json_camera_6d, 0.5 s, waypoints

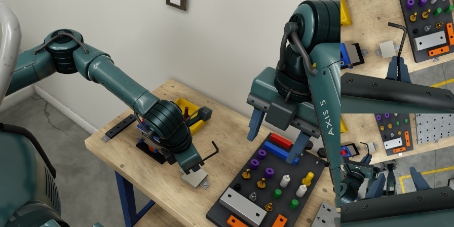R 171 50 479, -3 72 70, 77 46 -44, 60. L 60 129 718, 34 56 75, 39 64 -66, 4. Base. Camera 707, 2 -72 -69
{"right": {"position": [0.171, 0.050, 0.479], "rotation": [0.641, -0.521, 0.563, 0.767, 0.465, -0.443], "gripper": 0.060}, "left": {"position": [0.060, 0.129, 0.718], "rotation": [0.853, -0.521, 0.000, 0.392, 0.641, -0.660], "gripper": 0.004}, "base": [0.000, 0.000, 0.000]}

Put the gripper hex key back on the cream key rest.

{"right": {"position": [0.171, 0.050, 0.480], "rotation": [0.639, -0.521, 0.565, 0.768, 0.462, -0.443], "gripper": 0.060}, "left": {"position": [0.052, 0.187, 0.769], "rotation": [0.648, -0.531, 0.547, 0.762, 0.464, -0.452], "gripper": 0.000}, "base": [0.000, 0.000, 0.000]}
